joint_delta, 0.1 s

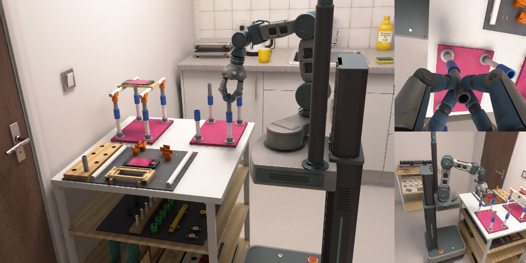R joints 125 -108 -2 112 -9 57 27, 321 -212 1030, 23 2 -97, 78 -60 17, 13, tips 0 -17 156, 16 0 156, 0 16 156, -16 0 156. Torso joints 574. Base. Camera -64 1465 1578, 28 -88 -38, -96 -28 -6

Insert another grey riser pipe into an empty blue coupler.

R502497506521507473494487t500517491i473500482m499472482r528500481 B500500500
